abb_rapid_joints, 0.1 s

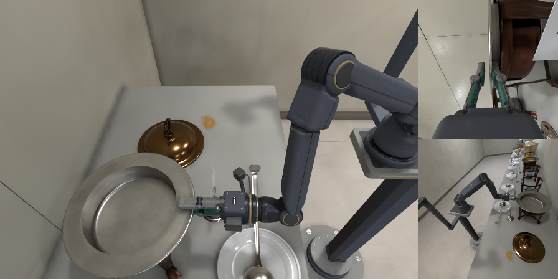R joints -13 55 25 115 29 -87 66, 642 199 223, 100 -3 -3, -3 0 -100, 14. Camera 550 467 773, 7 -64 -76, -100 -5 -5
MoveAbsJ [-13.3,54.7,25.2,114.7,29.1,-87.0,65.6], vmax, fine, tool0;
g_MoveTo 13.5;

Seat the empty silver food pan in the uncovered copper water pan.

MoveAbsJ [-13.8,54.9,25.5,116.6,29.5,-89.2,66.5], vmax, fine, tool0;
g_MoveTo 13.0;
